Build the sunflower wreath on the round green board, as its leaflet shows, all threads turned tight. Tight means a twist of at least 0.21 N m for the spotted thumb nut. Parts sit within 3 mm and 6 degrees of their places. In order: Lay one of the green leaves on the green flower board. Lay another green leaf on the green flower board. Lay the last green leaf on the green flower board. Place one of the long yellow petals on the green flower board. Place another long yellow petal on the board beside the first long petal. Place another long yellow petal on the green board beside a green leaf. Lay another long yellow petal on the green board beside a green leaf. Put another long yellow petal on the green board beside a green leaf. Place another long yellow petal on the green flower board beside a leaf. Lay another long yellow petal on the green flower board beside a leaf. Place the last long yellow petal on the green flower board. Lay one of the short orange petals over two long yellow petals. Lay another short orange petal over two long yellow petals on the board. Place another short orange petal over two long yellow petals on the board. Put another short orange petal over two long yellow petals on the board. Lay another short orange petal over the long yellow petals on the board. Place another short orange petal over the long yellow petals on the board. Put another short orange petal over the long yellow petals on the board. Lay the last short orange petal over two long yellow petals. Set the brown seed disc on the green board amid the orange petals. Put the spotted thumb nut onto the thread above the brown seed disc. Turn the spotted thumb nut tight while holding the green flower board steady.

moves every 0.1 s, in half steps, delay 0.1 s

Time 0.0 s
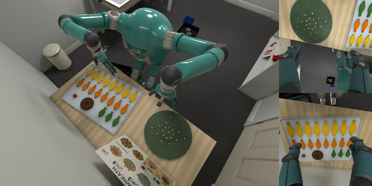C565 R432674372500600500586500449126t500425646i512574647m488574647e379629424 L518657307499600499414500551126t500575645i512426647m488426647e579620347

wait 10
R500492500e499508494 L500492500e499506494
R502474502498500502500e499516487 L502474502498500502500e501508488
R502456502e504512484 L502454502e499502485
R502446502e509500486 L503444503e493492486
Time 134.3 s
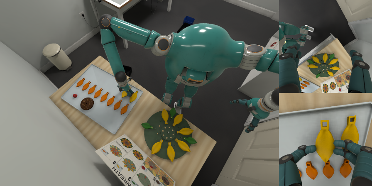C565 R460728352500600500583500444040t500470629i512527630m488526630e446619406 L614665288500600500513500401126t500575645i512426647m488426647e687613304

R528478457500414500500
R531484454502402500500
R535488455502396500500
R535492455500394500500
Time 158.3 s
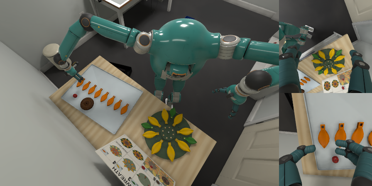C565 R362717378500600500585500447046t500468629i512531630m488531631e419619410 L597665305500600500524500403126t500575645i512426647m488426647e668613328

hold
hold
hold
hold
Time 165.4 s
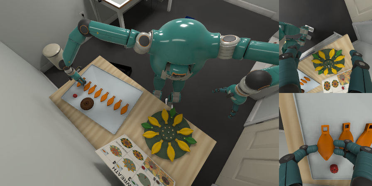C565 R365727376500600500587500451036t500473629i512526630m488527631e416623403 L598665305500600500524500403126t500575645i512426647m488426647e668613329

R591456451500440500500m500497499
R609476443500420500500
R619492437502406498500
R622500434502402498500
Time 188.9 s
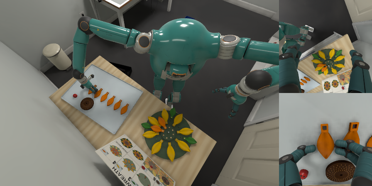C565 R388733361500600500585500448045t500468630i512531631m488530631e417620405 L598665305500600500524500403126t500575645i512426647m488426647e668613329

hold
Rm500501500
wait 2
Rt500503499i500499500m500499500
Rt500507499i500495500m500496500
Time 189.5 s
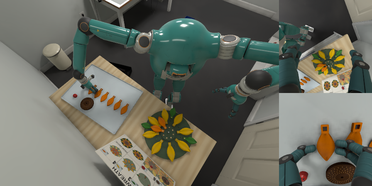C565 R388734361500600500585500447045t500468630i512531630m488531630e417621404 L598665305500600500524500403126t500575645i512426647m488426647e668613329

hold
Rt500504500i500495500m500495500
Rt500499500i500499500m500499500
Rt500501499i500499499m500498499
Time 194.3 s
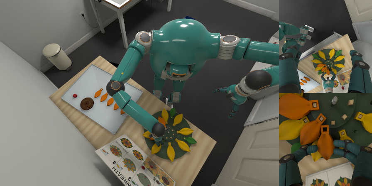C565 R512726272500600500543500410036t500473629i512526630m488527631e459647320 L598665305500600500524500403126t500575645i512426647m488426647e668613329

hold
R500500500500498500500
hold
hold
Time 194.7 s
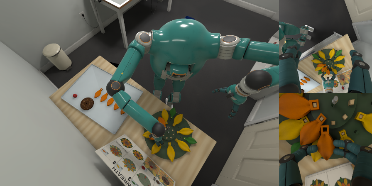C565 R512726272500600500544500410036t500473629i512526630m488527631e459647320 L598665305500600500524500403126t500575645i512426647m488426647e668613329

R512500492499500504500
R522500485496498507500
R524500483496496507500
R517502488497496505500
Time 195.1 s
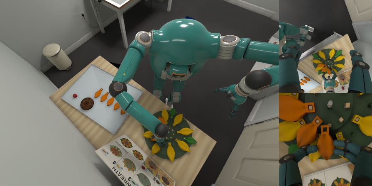C565 R515726270496600498545500411036t500473629i512526630m488527631e462647318 L598665305500600500524500403126t500575645i512426647m488426647e668613329

R508508494
R500510498500500502500
R500510500
R502506500
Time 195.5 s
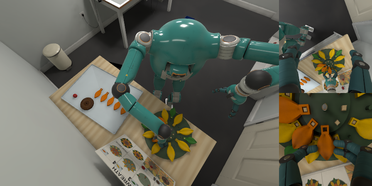C565 R517728268494600497546500411036t500473629i512526630m488527631e465648317 L598665305500600500524500403126t500575645i512426647m488426647e668613329

R502506502
R500506502
Rt500502500i500497500m500497498
R500504500
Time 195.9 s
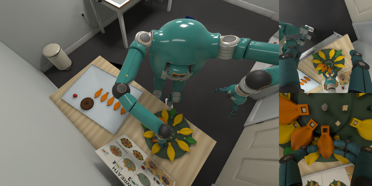C565 R517729269494600497546500411036t500473629i512526630m488527631e466648317 L598665305500600500524500403126t500575645i512426647m488426647e668613329

hold
hold
hold
Rt500501500i500499500m500498499
R500500500t500500499i500499500m500501500
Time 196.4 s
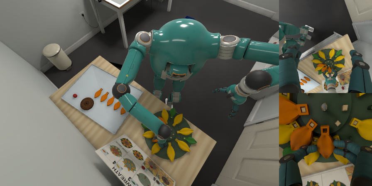C565 R517729268495600497546500411036t500473630i512526629m488527631e466649317 L598665305500600500524500403126t500575645i512426647m488426647e668613329

Rt500498500i500501500m500502500
R500498500t500497500i500503500m500503500
hold
Rt500498500
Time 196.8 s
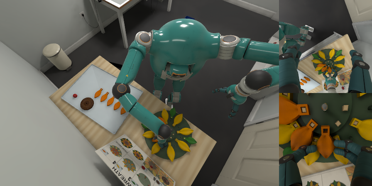C565 R517729269494600497546500411040t500471630i512528629m488529631e466649317 L598665305500600500524500403126t500575645i512426647m488426647e668613329

Ri500501501
Rt500499500i500501501
hold
R498500498
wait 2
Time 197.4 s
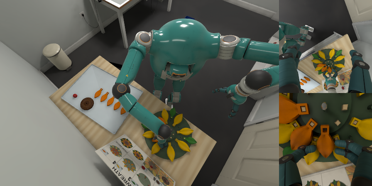C565 R517729268494600497546500411043t500469630i512529630m488530631e466648317 L598665305500600500524500403126t500575645i512426647m488426647e668613329

hold
Rt500506500i500495500m500495500
hold
Ri500495500m500495500
Rt500501500i500495500m500498500
Rt500499499i500499500m500499499
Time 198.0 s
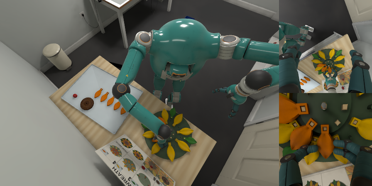C565 R517729268494600497546500411035t500474630i512525630m488526631e466648317 L598665305500600500524500403126t500575645i512426647m488426647e668613329

Rt500501498i500498499m500498498
Rm500498499
Rt500503499i500497499m500497499
Rt500502500
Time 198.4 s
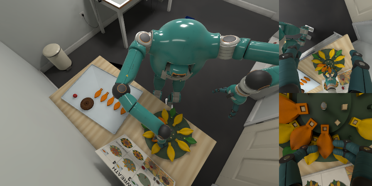C565 R517729268494600497546500411034t500474628i512524630m488525630e466648317 L598665305500600500524500403126t500575645i512426647m488426647e668613329

Rt500502500m500497499
hold
R500498500m500497499
R500494500
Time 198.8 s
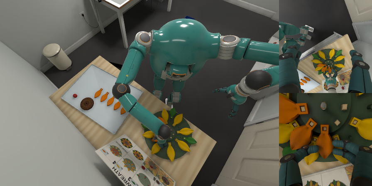C565 R517729268494600497546500411031t500476628i512524630m488524630e466648317 L598665305500600500524500403126t500575645i512426647m488426647e668613329

R500490500i500497499
R500488500t500501500m500497499
R500488500
R500490500t500501500i500498500m500498500
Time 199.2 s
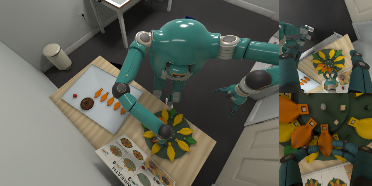C565 R517727268494600497546500411028t500477628i512522630m488522630e466648317 L598665305500600500524500403126t500575645i512426647m488426647e668613329

R498494502t500501500i500498500m500498500
R493498505501500496500t500503501i500496501m500496501
R485500511503500495500t500504501
R477504519503500495500t500504501i500496501m500496501
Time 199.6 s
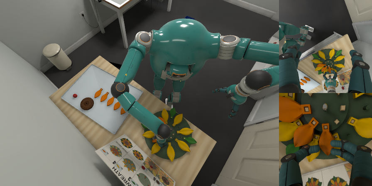C565 R516726269496600498546500411023t500479629i512519630m488519630e464647317 L598665305500600500524500403126t500575645i512426647m488426647e668613329

R479504518t500503501i500496501m500496501
R490502508500500498500t500503500i500495500m500495500
Rt500503500i500495500m500495500
R500500500t500504500i500495500m500495500
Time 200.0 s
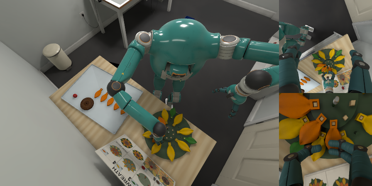C565 R513726272498600499546500411015t500483630i512514631m488515631e459647320 L597665305500600500524500403126t500575645i512426647m488426647e668613329

Rt500504500i500495500m500495500
Rt500504500i500495500m500495500
Rt500504500i500495500m500495500
R500498500t500498500i500506500m500505500
